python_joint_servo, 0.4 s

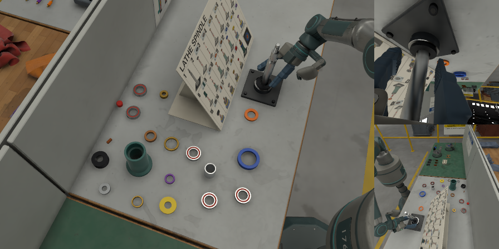R joints 81 85 47 37 74 -129, 277 -605 71, 52 41 -75, -51 85 10, 71. Torso joints 344. Base. Camera 589 121 1116, 1 -46 -89, -100 -2 1
arm.servo_j([1.407, 1.492, 0.816, 0.649, 1.292, -2.244])
arm.gripper.move(0.071)
torso.move(0.344)
base.move(0.000, 0.000, 0.000)

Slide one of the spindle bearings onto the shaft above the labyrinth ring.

arm.servo_j([1.479, 1.301, 0.987, 0.648, 1.301, -2.310])
